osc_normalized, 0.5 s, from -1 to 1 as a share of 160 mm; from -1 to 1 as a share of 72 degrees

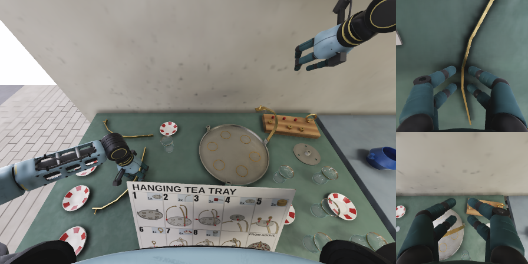R 580 -332 409, 64 0 -76, 0 -100 0, 20, tips 19 -18 131, 19 18 131, -19 18 131, -19 -18 131. L 377 263 17, 0 1 -100, 19 98 0, 20, tips 19 18 131, 19 -18 131, -19 -18 131, -19 18 131. Base. Head 0 52. Camera 128 0 635, 61 0 -79, 0 -100 0

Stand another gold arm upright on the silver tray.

[0.000, 0.000, 0.000, 0.000, 0.000, 0.000, 0.65, 0.000, 0.000, 0.000, 0.000, 0.000, 0.000, 0.000, 0.000, 0.000, 0.000, 0.000, 0.000, 0.000, 0.000, 0.000, 0.000, 0.000, 0.000, 0.94, 0.000, -0.036, 0.000, 0.000, 0.020, 0.000, 0.000, 0.021, 0.000, 0.000, -0.020, 0.000, 0.000, 0.000, 0.000, 0.000, 0.000]
